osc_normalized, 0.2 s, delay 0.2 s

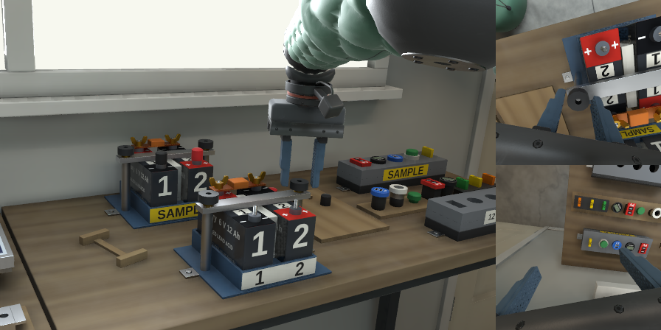R 661 -301 344, 0 0 -100, 0 100 0, 110. L 706 320 129, 0 0 -100, 74 68 0, 37. Base. Camera 250 1044 400, 59 -76 -29, -78 -63 6

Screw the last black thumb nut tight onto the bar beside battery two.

[0.000, 0.000, 0.000, 0.000, 0.000, 0.000, -1.00, -0.002, -0.003, -0.004, 0.000, 0.003, 0.648, 0.33, 0.000, 0.000, 0.000]
